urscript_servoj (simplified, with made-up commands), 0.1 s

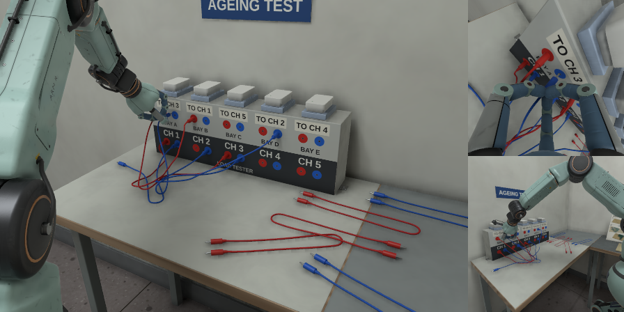R joints -41 36 85 113 -32 -32, 579 381 155, 67 4 -74, 42 -85 33, 0, tips 0 -9 133, 6 3 130, -7 6 133. Torso joints 218. Base. Camera -153 -468 546, 71 56 -43, 61 -79 -3
servoj([-0.7100, 0.6278, 1.4798, 1.9749, -0.5509, -0.5516])
rq_move(254)
set_thumb([0.000, -0.009, 0.133])
set_index([0.006, 0.003, 0.130])
set_middle([-0.007, 0.006, 0.133])
set_torso([0.218])
set_base([0.000, 0.000, 0.0000])

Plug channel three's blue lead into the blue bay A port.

servoj([-0.6978, 0.6367, 1.4713, 1.9886, -0.5390, -0.5678])
rq_move(255)
set_thumb([0.000, 0.000, 0.127])
set_index([-0.003, -0.002, 0.124])
set_middle([0.004, -0.002, 0.123])
